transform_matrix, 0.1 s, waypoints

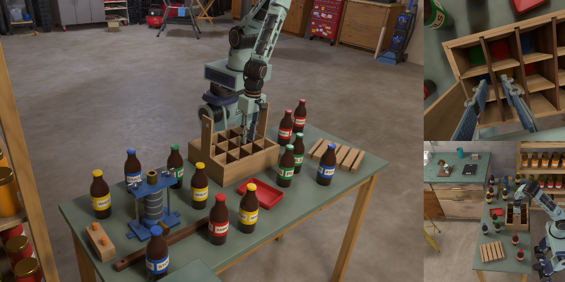R 329 -283 103, 0 0 -100, -10 -99 0, 34. Base. Camera 1082 -1294 779, -60 63 -49, 71 70 5
matrix: 0.995 -0.103 -0.004 0.329 -0.103 -0.995 0.001 -0.283 -0.004 -0.001 -1.000 0.103; gripper: 0.034
base: 0.000 0.000 0.000

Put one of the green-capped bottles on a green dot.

matrix: 1.000 0.011 -0.004 0.346 0.011 -1.000 0.001 -0.296 -0.004 -0.001 -1.000 0.121; gripper: 0.058
base: -0.001 0.000 0.000
